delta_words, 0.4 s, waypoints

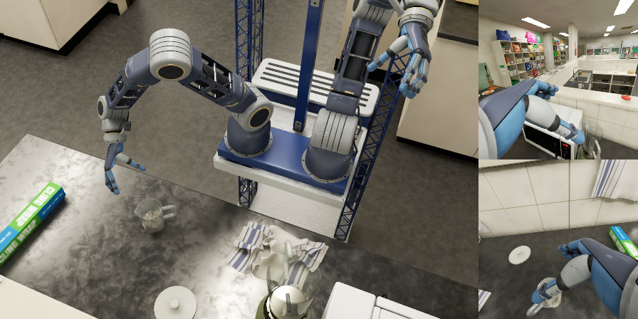R -336 1086 763, 62 64 -45, -71 22 -67, 81, tips 13 -10 103, 18 89 104, 3 90 105, -11 90 102. L 281 596 656, -64 62 -46, -40 25 88, 81, tips 13 10 103, 18 -89 104, 3 -89 105, -11 -90 102. Camera 2234, -1 79 61, 100 1 0

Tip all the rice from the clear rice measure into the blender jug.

R right 9 down 107 away 45 tipnear 18 cw 11 tipleft 2 L right 0 tipaway 0
